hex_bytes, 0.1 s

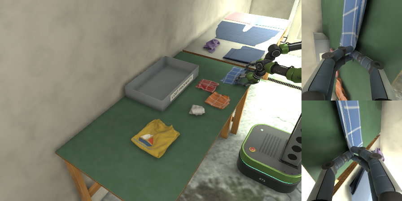R 720 977 1585, -69 57 44, -41 -82 41, 0, tips 0 -6 147, 12 6 148, -12 5 147. L 595 979 1417, -62 57 53, 51 81 -28, 0, tips 0 7 145, 12 -5 146, -12 -4 146. Base. Camera 1004, -3 62 78, 100 4 0

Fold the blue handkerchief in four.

80080F803800800800F7F8007668208008868138008878137FF7ED7FC800800800F2780088781A80078681380078680D800800800
